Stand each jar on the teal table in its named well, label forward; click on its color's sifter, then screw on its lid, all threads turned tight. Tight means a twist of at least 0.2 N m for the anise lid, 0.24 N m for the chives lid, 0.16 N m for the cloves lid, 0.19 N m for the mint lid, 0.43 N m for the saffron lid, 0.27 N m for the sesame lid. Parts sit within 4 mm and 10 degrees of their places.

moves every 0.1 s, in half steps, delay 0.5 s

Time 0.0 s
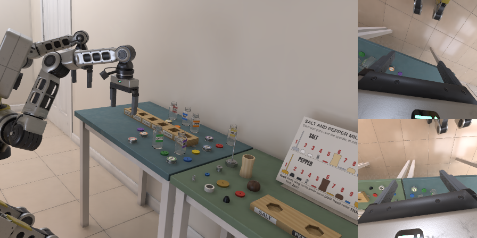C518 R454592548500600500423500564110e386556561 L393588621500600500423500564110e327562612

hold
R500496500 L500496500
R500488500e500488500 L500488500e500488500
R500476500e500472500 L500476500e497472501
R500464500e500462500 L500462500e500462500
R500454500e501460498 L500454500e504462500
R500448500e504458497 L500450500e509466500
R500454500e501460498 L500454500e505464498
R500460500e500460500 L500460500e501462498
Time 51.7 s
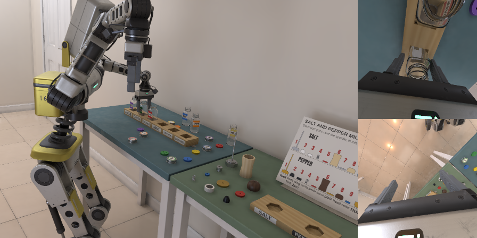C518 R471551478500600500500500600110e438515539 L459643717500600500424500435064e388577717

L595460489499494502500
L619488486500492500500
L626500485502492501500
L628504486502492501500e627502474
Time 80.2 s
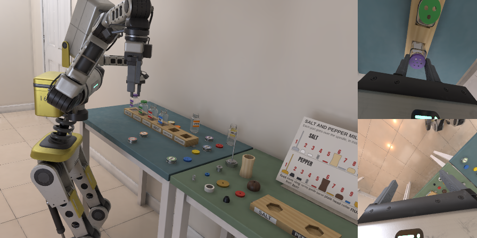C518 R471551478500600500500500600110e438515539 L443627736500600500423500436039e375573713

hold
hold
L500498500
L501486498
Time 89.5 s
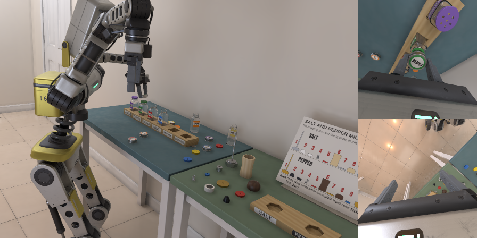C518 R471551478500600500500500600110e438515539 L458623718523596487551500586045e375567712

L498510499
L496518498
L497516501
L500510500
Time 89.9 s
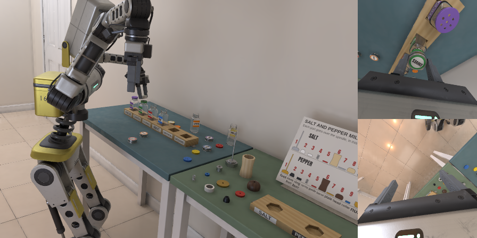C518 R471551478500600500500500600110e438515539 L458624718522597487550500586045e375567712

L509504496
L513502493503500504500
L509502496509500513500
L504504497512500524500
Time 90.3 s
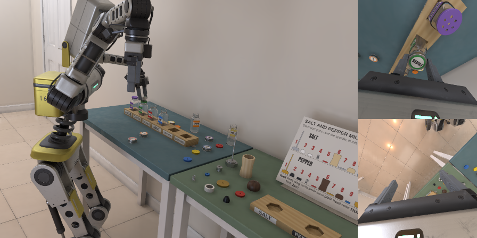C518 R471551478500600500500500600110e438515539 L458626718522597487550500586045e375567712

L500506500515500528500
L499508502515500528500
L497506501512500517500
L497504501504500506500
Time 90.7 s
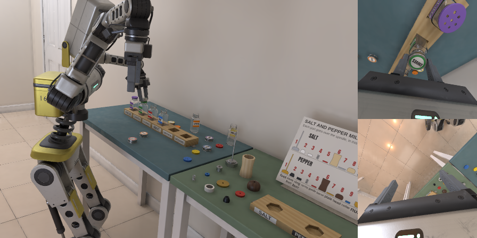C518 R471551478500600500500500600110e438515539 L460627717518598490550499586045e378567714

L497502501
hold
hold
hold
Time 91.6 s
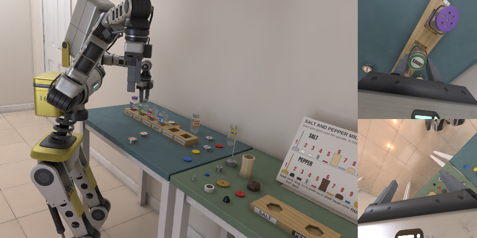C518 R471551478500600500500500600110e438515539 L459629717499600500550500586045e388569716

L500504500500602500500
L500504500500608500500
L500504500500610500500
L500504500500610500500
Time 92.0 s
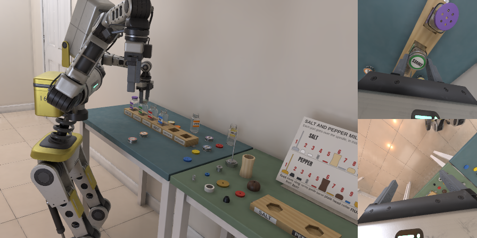C518 R471551478500600500500500600110e438515539 L459630717500600500563500577045e388569716

L500504500500610500500e497508501
L500504500500610500500
L500504500500610500500
L500504500500610500500
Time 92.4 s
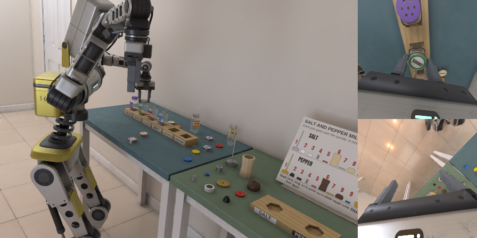C518 R471551478500600500500500600110e438515539 L460630717500600501599500513045e388569716

L500504500500610500500
L500504500500610500500
L500504500500610500500e497508501
L500504500500608500500
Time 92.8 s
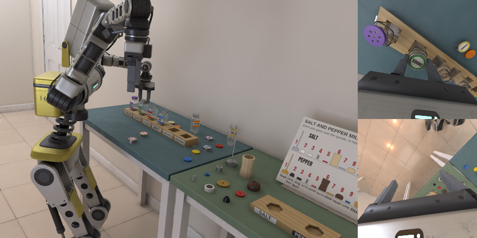C518 R471551478500600500500500600110e438515539 L460630717500600501576500435045e387570716

L500504500500610500500
L501504498500610500500
L499504497500610500500
L498504499500610500500
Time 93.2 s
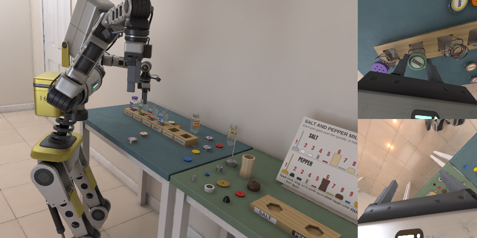C518 R471551478500600500500500600110e438515539 L460630717501600500504500400045e387571716

L498506499499610502500
L498506499499608502500e502506501
L498506499499608502500
L498506499499610502500
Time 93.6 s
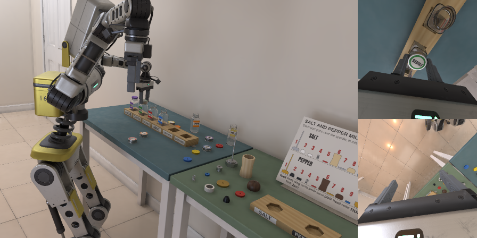C518 R471551478500600500500500600110e438515539 L460630717501600500429500430045e387571716

L498506499499610502500
L498506499499610502500
L498506499500608500500e502508501
L498506499500594500500
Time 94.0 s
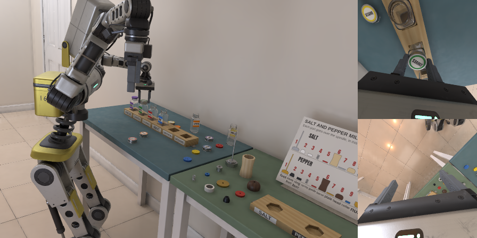C518 R471551478500600500500500600110e438515539 L460631717500600500400500504045e387571716

L498506499499574502512
L498506499499542502500
L500502500500514500500
hold
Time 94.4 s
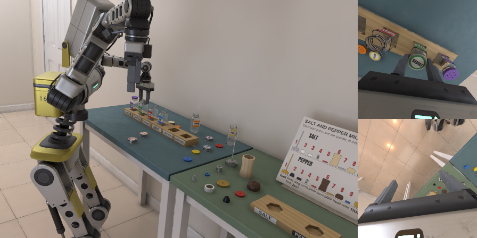C518 R471551478500600500500500600110e438515539 L460631717500600500436500577045e387572717

L500498500500496500500
L500500500500470500500
L500500500500440500500
L500500500503416499500
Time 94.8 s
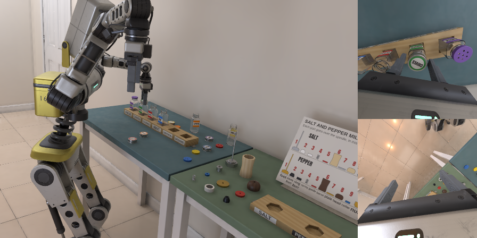C518 R471551478500600500500500600110e438515539 L459632717499600499476500597057e388572717

L500500500503400499500
L502500501500394500500e502504501
L502500501498396499500
L500500500501408498500
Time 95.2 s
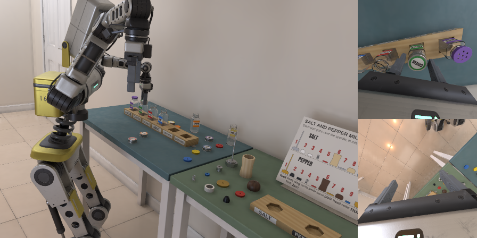C518 R471551478500600500500500600110e438515539 L459631717499600500461500592057e388571717

L498500499500426500477
L500500500500458500500
hold
hold
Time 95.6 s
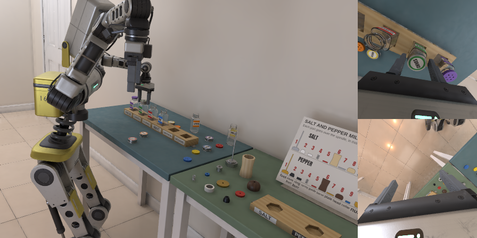C518 R471551478500600500500500600110e438515539 L460631717500600500408500540057e388571717

L501500498500506500490
L501502498500528500500
L500502500500556500500
L500504500500580500500
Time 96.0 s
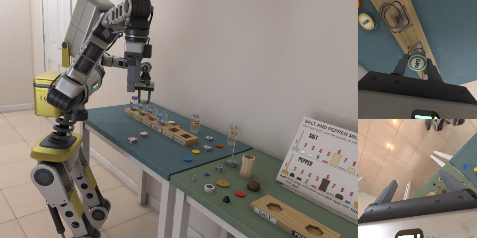C518 R471551478500600500500500600110e438515539 L459631717500600500400500496046e387571716

L500504500498596499500e500504500
L500502500498602499500
L500502500498600499500
L501502498498588499500
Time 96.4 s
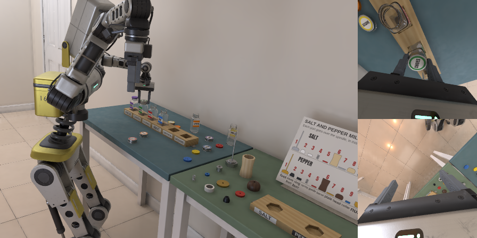C518 R471551478500600500500500600110e438515539 L459631717500600500401500511046e388571717

L501502498498572499500
L501502498498550499500
L503502499500530500500
L503502499499518502500
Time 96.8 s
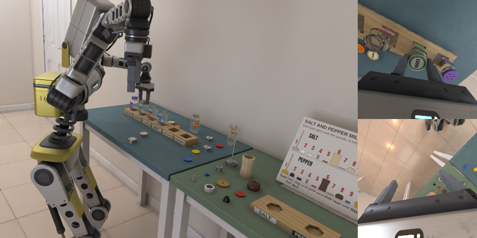C518 R471551478500600500500500600110e438515539 L459631717500600501432499574046e387571716

hold
hold
L501502498501488498500e497510501
L501502498501474498518
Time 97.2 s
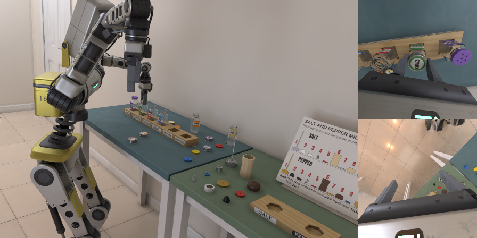C518 R471551478500600500500500600110e438515539 L459632717500600500470500595045e387571716

L503502499500478500500
hold
L499498502
L497496501
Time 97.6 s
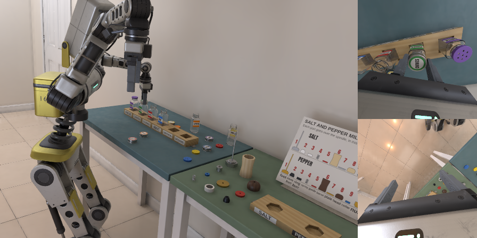C518 R471551478500600500500500600110e438515539 L459632717500600500473500596045e387572717

L500486500
L503470499500498500500
L510448494500492500500
L521434486499482497500
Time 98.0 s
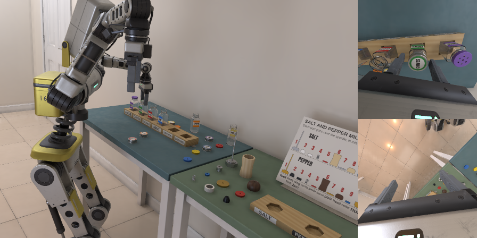C518 R471551478500600500500500600110e438515539 L460632717500600500461500592063e388572717

L547446470500462496500
L572470455498442495507
L593488444496428494500
L603496438496420494500
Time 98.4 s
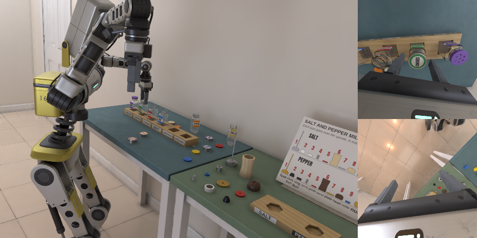C518 R471551478500600500500500600110e438515539 L460627717500600500460500592063e388572717

L605498434495414493500
L606498432494414490500
L606498432494414490500
L605500434491414491500
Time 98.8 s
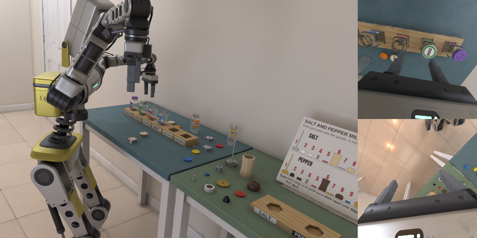C518 R471551478500600500500500600110e438515539 L472617709503600500431503573070e403577718

L605504434489414490500
L605508434488414492500
L605510434487416491500
L605514434487418491500
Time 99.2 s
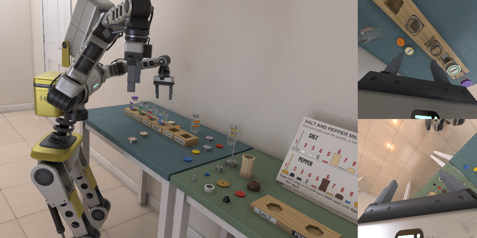C518 R471551478500600500500500600110e438515539 L496616694509600500402509517070e428584713

L598516439487422491500
L587518447488430492500
L568518458490444493500
L554520469492458494500
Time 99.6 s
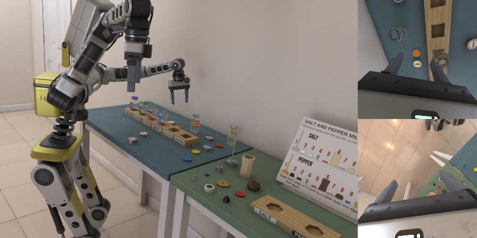C518 R471551478500600500500500600110e438515539 L519617680515599499413513453070e449587701

L547536474492464494500
L545554473491464496500
L547572472491462496500
L550578471491462496500
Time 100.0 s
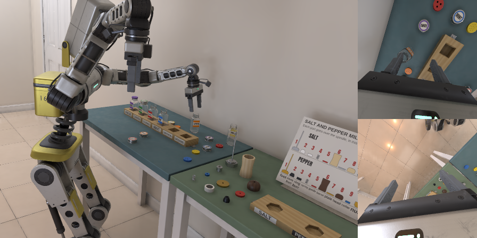C518 R471551478500600500500500600110e438515539 L539621666520598500452510413070e463588685

L539570477493470496500
L523556485496482496500
L512538495497490496500
L505522498
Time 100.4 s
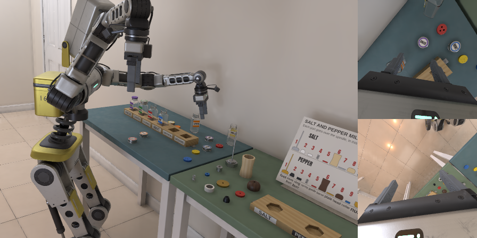C518 R471551478500600500500500600110e438515539 L550630660523597500480505402070e468591674

L503512499
L500506500
L500504500
hold
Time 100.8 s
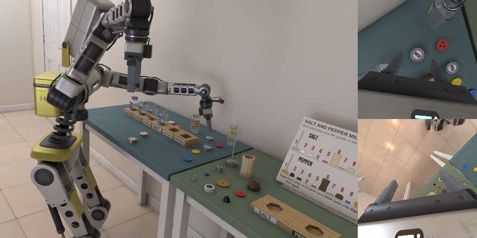C518 R471551478500600500500500600110e438515539 L557644655526597500499500400070e471594665

hold
hold
L500494500500500496500
L500488500500500491500
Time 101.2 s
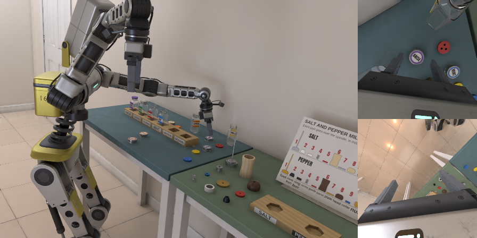C518 R471551478500600500500500600110e438515539 L557647655526597500500500400070e471594665

L501488503500500487500
L502492501501500485500
L500502500501500489500
L498508499498500495500
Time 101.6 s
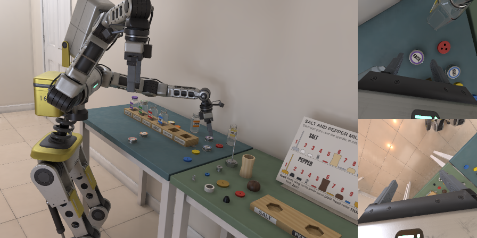C518 R471551478500600500500500600110e438515539 L557646655527596500500500400070e471595666

L500510500499500497500
hold
L501504498
hold
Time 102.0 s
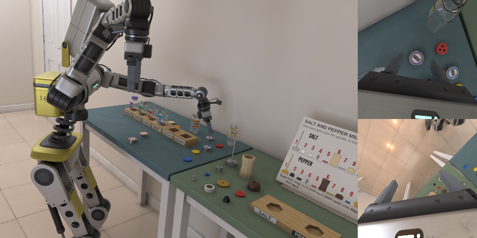C518 R471551478500600500500500600110e438515539 L558645655536593500500500400070e468598673

hold
hold
L500510500
L500520500
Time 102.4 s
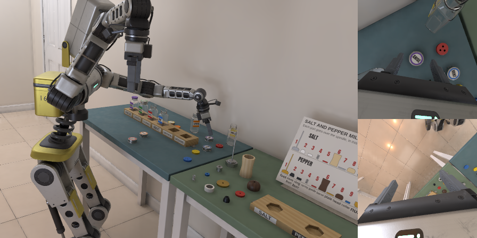C518 R471551478500600500500500600110e438515539 L558646655538593500500500400070e467599673

L500532500
L500540500
L498536499
L498524499
